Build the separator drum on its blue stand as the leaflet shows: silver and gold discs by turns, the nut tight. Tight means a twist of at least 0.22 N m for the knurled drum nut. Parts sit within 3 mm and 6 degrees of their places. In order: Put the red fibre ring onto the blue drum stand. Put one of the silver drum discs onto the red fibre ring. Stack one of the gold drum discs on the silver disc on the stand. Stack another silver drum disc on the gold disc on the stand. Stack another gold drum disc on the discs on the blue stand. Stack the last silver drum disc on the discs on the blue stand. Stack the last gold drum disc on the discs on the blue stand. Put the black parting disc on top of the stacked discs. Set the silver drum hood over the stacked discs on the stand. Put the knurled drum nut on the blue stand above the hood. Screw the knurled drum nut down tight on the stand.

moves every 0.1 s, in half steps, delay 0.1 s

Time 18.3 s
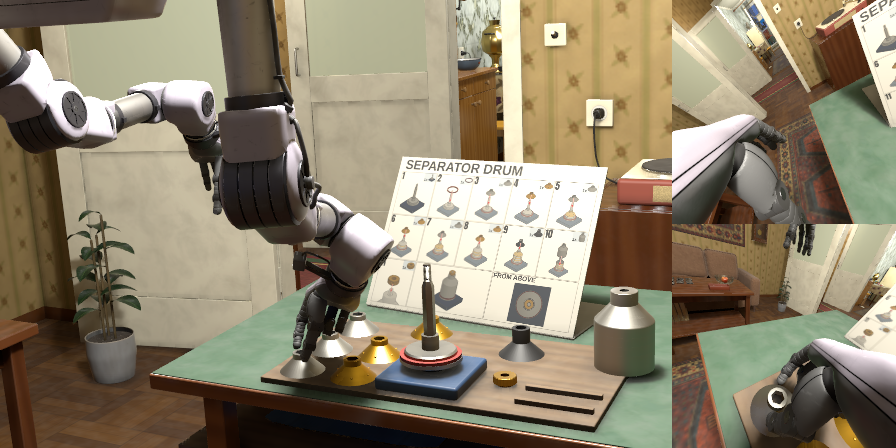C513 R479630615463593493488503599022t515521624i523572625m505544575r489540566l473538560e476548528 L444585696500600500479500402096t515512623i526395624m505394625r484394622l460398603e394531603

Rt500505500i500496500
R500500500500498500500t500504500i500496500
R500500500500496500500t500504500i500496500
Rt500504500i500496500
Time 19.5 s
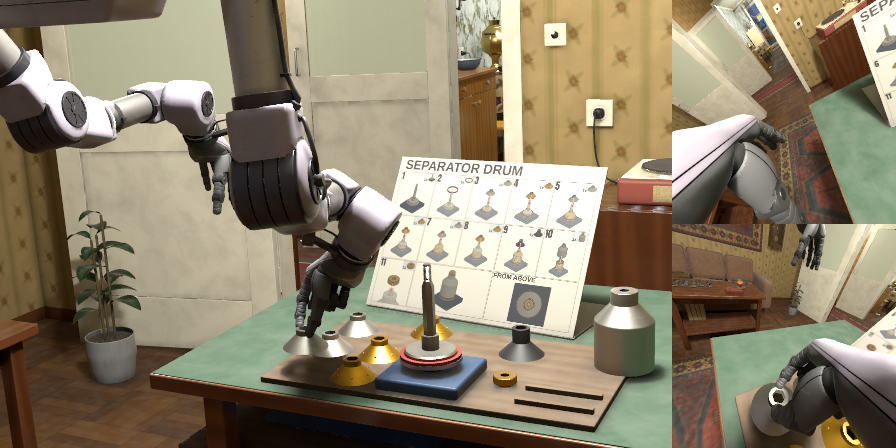C513 R483615614466593487472503596000t516540621i521553622m505544570r489540561l473538555e483547524 L444585696500600500479500402096t515512623i526395624m505394625r484394622l460398603e394531603

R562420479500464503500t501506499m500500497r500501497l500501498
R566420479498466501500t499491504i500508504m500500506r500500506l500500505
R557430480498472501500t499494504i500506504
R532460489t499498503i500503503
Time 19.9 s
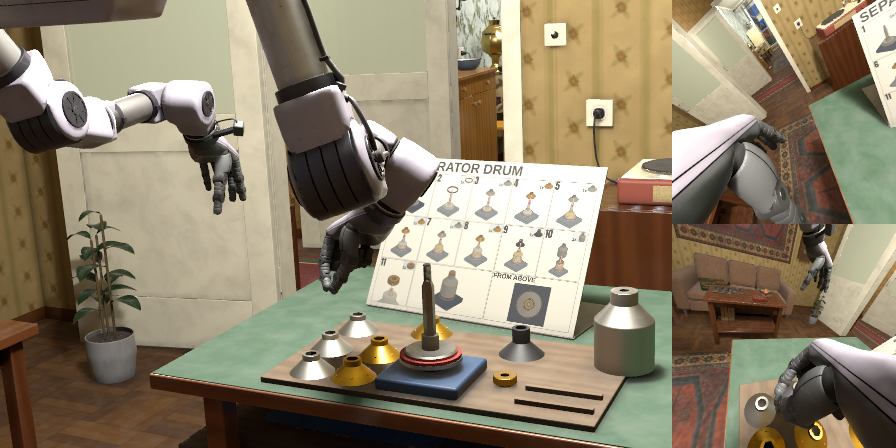C513 R493601609469593480452503588000t516541622i521554623m505543569r489540560l473538555e499543523 L444585696500600500479500402096t515512623i526395624m505394625r484394622l460398603e394531603

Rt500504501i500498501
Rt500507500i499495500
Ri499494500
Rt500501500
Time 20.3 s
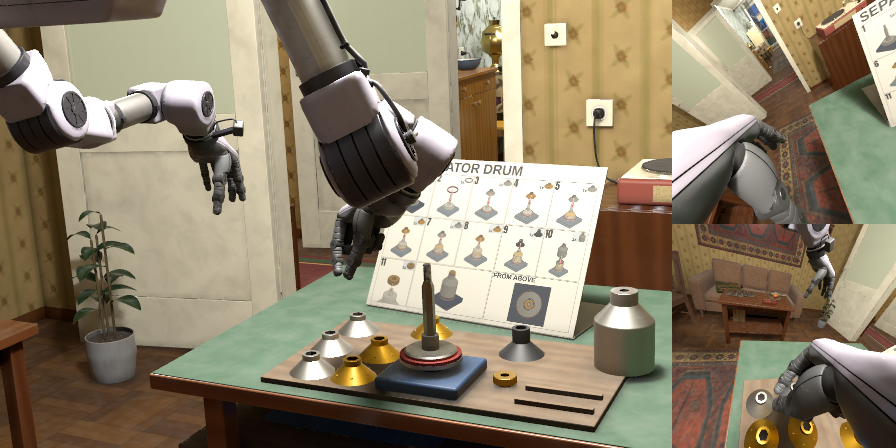C513 R497596608470593478447503585000t515541625i521555626m505544574r489540566l473538559e505541522 L444585696500600500479500402096t515512623i526395624m505394625r484394622l460398603e394531603

R500498500t500494499i500503499
Rt501491499i501508500
R500496500t500489500i501511500
R500498500t500488500i501511500
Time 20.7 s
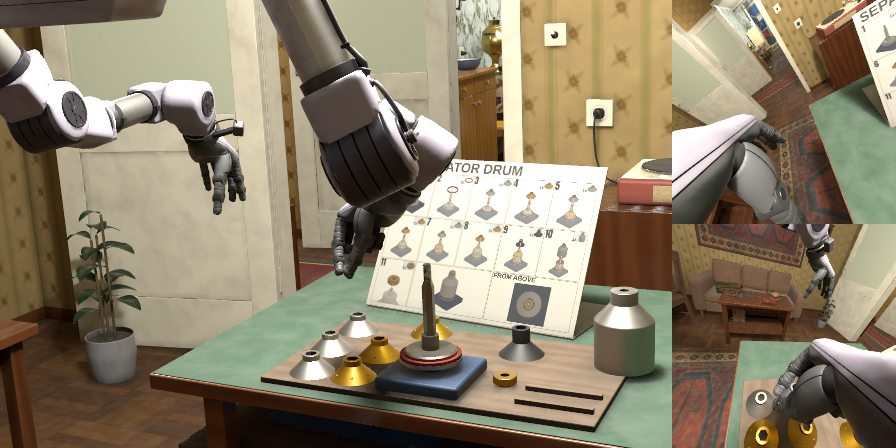C513 R497596608470593478447503585000t515537624i521556625m505544574r489540566l473538559e506540522 L444585696500600500479500402096t515512623i526395624m505394625r484394622l460398603e394531603

Rt500488500i501510500
Rt500490500i501509500
Rt500494500
hold
